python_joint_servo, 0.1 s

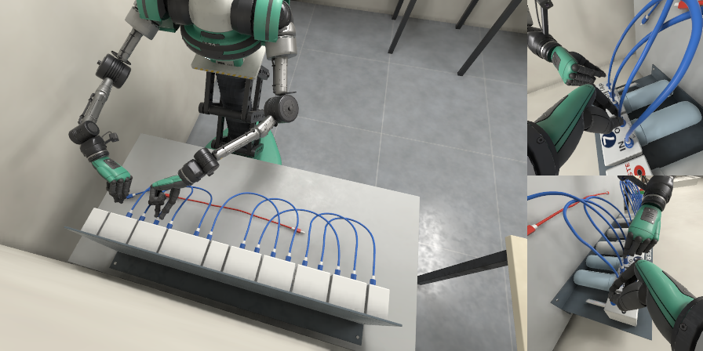R joints 59 28 -40 71 73 -53 -87, 690 -127 208, 71 0 -70, 1 100 1, 0, tips 14 41 123, 17 52 126, 6 44 68, -10 41 60, -21 40 54. L joints 51 18 -43 74 58 -30 -91, 702 15 205, 92 -4 -39, 4 100 -1, 0, tips 16 -37 126, 17 -53 126, 6 -44 67, -9 -40 60, -21 -40 54. Torso joints 303. Base. Camera 892 419 1022, -43 -14 -89, -26 97 -2
right.servo_j([1.024, 0.483, -0.702, 1.232, 1.277, -0.933, -1.516])
right.gripper.move(0.000)
right.move_thumb(0.014, 0.041, 0.123)
right.move_index(0.017, 0.052, 0.126)
right.move_middle(0.006, 0.044, 0.068)
right.move_ring(-0.010, 0.041, 0.060)
right.move_little(-0.021, 0.040, 0.054)
left.servo_j([0.894, 0.309, -0.754, 1.287, 1.004, -0.529, -1.596])
left.gripper.move(0.000)
left.move_thumb(0.016, -0.037, 0.126)
left.move_index(0.017, -0.053, 0.126)
left.move_middle(0.006, -0.044, 0.067)
left.move_ring(-0.009, -0.040, 0.060)
left.move_little(-0.021, -0.040, 0.054)
torso.move(0.303)
base.move(0.000, 0.000, 0.000)

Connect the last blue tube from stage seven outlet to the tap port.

right.move_thumb(0.015, 0.044, 0.123)
right.move_index(0.018, 0.049, 0.125)
right.move_ring(-0.010, 0.041, 0.059)
right.move_little(-0.021, 0.040, 0.055)
left.servo_j([0.928, 0.290, -0.760, 1.208, 1.070, -0.508, -1.669])
left.move_thumb(0.016, -0.054, 0.120)
left.move_index(0.019, -0.038, 0.120)
left.move_middle(0.006, -0.044, 0.066)
left.move_ring(-0.010, -0.042, 0.059)
left.move_little(-0.021, -0.041, 0.053)
